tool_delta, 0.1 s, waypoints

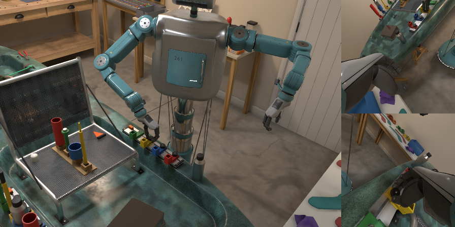R -34 1036 1318, 0 100 0, 84 0 -54, 17, tips 10 29 124, 25 60 125, 7 62 125. L 519 818 1187, 25 95 19, 76 -31 58, 40, tips 15 -19 124, 24 -74 125, 6 -74 126. Base. Camera 1066, 4 55 83, 100 -6 0

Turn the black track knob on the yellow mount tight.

R498501499500500519486t515537483i496482492m499482490 L500500500500500501499t501500500i500500500m500501500
